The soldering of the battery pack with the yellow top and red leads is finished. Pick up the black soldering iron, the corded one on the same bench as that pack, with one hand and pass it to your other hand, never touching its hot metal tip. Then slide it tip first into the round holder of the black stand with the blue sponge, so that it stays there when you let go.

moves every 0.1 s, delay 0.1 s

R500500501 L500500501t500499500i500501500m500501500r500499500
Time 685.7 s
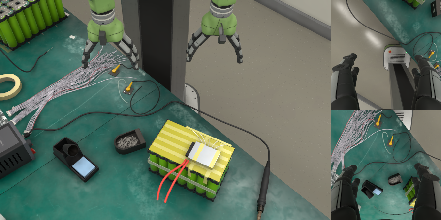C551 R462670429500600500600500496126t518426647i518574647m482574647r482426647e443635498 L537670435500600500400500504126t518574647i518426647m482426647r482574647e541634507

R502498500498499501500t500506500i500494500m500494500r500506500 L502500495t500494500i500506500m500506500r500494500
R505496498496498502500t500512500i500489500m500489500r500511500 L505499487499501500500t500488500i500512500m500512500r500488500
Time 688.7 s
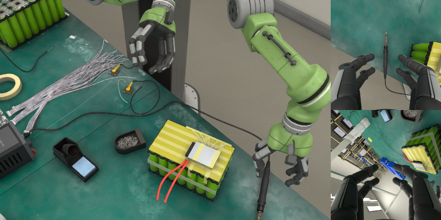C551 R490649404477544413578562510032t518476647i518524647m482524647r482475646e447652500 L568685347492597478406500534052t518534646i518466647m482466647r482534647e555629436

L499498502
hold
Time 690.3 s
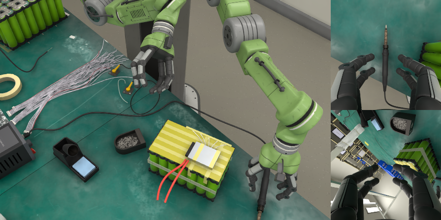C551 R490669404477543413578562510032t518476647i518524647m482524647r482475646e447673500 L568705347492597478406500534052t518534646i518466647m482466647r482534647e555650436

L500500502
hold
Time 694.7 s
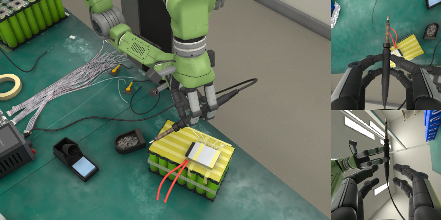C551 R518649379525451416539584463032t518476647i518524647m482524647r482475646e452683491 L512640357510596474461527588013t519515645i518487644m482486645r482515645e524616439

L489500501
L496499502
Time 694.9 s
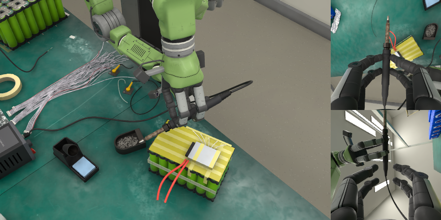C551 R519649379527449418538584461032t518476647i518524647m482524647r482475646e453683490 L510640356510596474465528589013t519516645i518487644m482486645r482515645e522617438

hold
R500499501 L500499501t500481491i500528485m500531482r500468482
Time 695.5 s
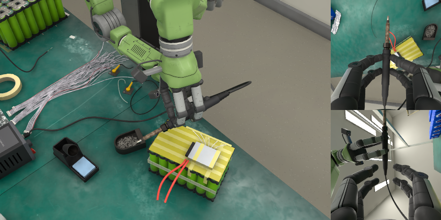C551 R519649379527449418538584461032t518476647i518524647m482524647r482475646e453683490 L509640356510596473464528589013t519516645i518487644m482486645r482515645e522617438

hold
hold
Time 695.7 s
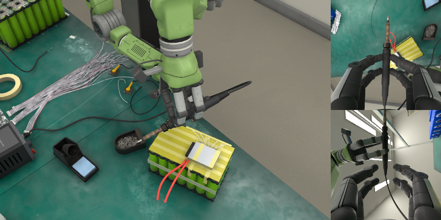C551 R519649379527449418539584461032t518476647i518524647m482524647r482475646e453683490 L510640356510596473464529589013t519516645i518487644m482486645r482515645e523617439

hold
R502493493
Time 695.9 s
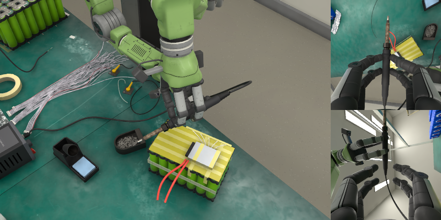C551 R519649379527449418539584461032t518476647i518524647m482524647r482475646e453683490 L510640356510596473464529589013t519516645i518487644m482486645r482515645e523617438

R506487485500500499500
R508483479
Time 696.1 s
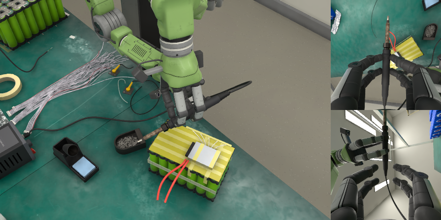C551 R520646376526449418539583461032t518476647i518524647m482524647r482475646e455682487 L510640357510596473464529589013t519516645i518487644m482486645r482515645e523617438

R509483477501500499500
R508484478
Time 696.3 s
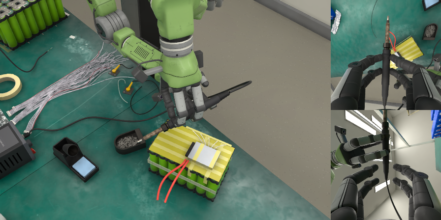C551 R522642370526449418540583461032t518476647i518524647m482524647r482475646e458680483 L510640356510596473464529589013t519516645i518487644m482486645r482515645e523617438

R506487482t500503500i500497500m500497500r500502500
R504491487t500504499i500495499m500495499r500504499
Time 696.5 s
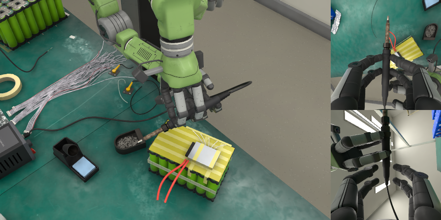C551 R523640366526449418540583461031t518476647i518524647m482524647r482476646e461679479 L510640356510596473464529589013t519516645i518487644m482486645r482515645e523617439

R503493492t500511497i500485496m500485496r500514496
R501496496t500501500i500499500m500499500r500501500
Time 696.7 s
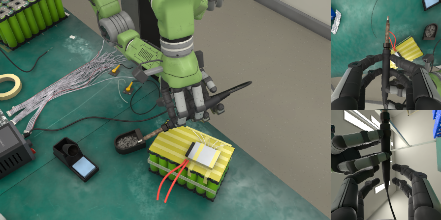C551 R524638364526449418540583461022t518481646i518518646m482518646r482480645e462678477 L510640356510596473464529589013t519516645i518487644m482486645r482515645e523617439

R500498500r500499501
Rt500496501i500506502m500506502
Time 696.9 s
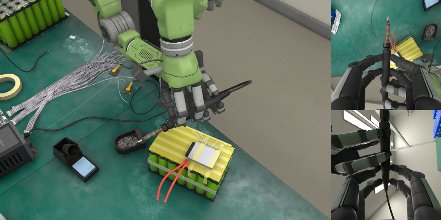C551 R524638363526450418540583461022t518481646i518519646m482518646r482481646e462678477 L510640356510596473464528589013t519516645i518487644m482486645r482515645e523617439

Rt500501501i500500501m500500501r500501501
Rt500503499i500495499m500495499r500504499
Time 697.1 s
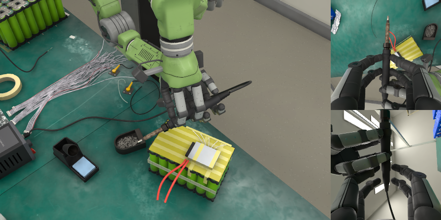C551 R524638363526450418540583462025t518480647i518521647m482520647r482480646e462678477 L510640356510596473464528589013t519516645i518487644m482486645r482515645e523617439

Rt500511496i500484494m500484494r500514495
Rt500503499i500496499m500497499r500503499
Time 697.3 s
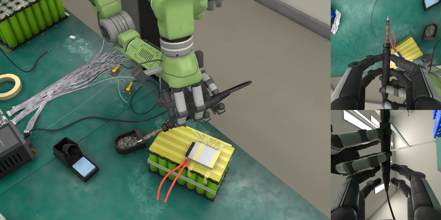C551 R524638363526450418540583462017t518484645i518516646m482515645r482484645e462678477 L510640356510596473464528589013t519515645i518487644m482486644r482515645e523617439

Rt500507498i500490496m500491497r500509497
Rt500515494i500478490m500480491r500520491
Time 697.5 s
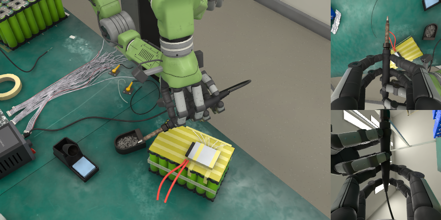C551 R524638363526450418540583462016t518484645i518516646m482514645r482485645e462678477 L510640357510596473464528589013t519516645i518487644m482486644r482515645e523617439

Rt500523488i500467481m500469482r500531483 L500499501
Rm500470483
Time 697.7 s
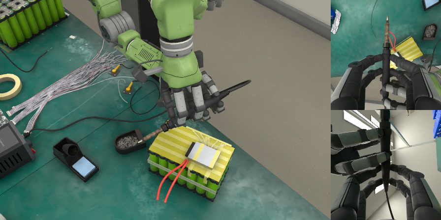C551 R524638363526450418540583462013t519486645i518515645m482512644r482487644e462678477 L510640356510596473464528589013t519515645i518487644m482486644r482516645e522617439

Rr500528485
Lt500482492r500467481
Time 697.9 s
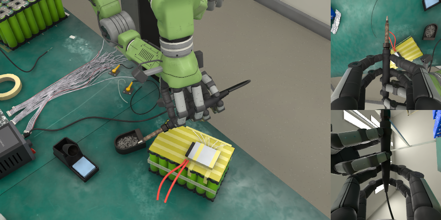C551 R524638363526450418540583462012t519486645i518515645m482512644r482488644e462678477 L510640356510596473464528589013t519515645i518487644m482487644r482516645e523617439

Rt500521490
hold
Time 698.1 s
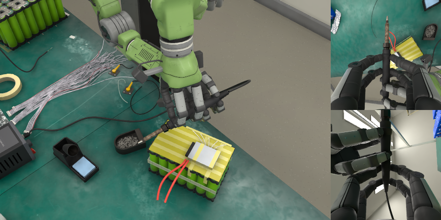C551 R524638363526450418540583462012t519486645i518515645m482512644r482488644e462678477 L510640356510596473464528589013t519516645i518487644m482487644r482516645e523617439

hold
Lt500490496i500515494m500516493r500482492
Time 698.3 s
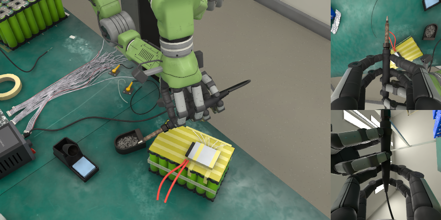C551 R524638363526450418540583462012t519486645i518515645m482512644r482488644e462678477 L510640356510596473464528589013t519516645i518487644m482487644r482516645e523617439

Lt500500499i500501500m500501500r500499500
Lt500501500i500499500m500499500r500501500
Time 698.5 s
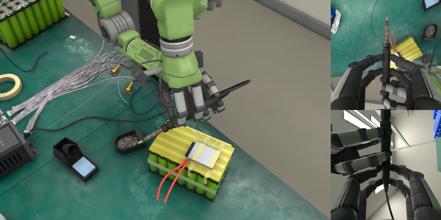C551 R524638363526450418540583462012t519486645i518515645m482512644r482488644e462678477 L510640356510596473464529589015t519517645i518486645m482486645r482517645e523617439

Lt500501500i500499500m500498500r500501500
Lt500501500i500498500m500498500
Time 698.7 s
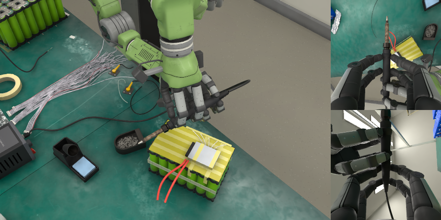C551 R524638363526450418540583462012t519486645i518515645m482512644r482488644e462678477 L510640356510596473464528589017t519518645i518485645m482485645r482519646e523617438

Lt500502500i500498500m500498500r500501500
Lt500503500i500497500m500497500r500502500
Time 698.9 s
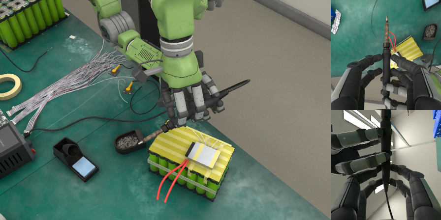C551 R524638363526450418540583462012t519486645i518515645m482512644r482488644e462678477 L510640356510596473464528589019t519519645i518484645m482484645r482519646e523617438

hold
Lt500501500r500501499
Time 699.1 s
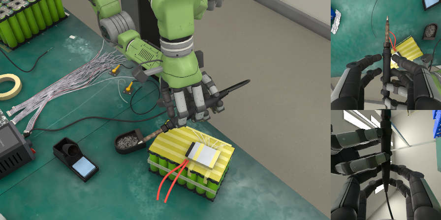C551 R524638363526450418540583462012t519486645i518515645m482512644r482488644e462678477 L510640356510596473464528589023t519521645i518482645m482482645r482521646e523617438

Li500498500m500498500
L498496502t500505501i500492501m500492501r500506501
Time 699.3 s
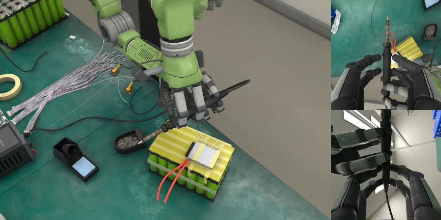C551 R524638363526450418540583462012t519486645i518515645m482512644r482488644e462678477 L510640356510596473464528589024t519521645i518481645m482481645r482521645e523617438

L496488503t500511501i500487501m500487501r500511501
L492479505i500488501m500488501r500511501
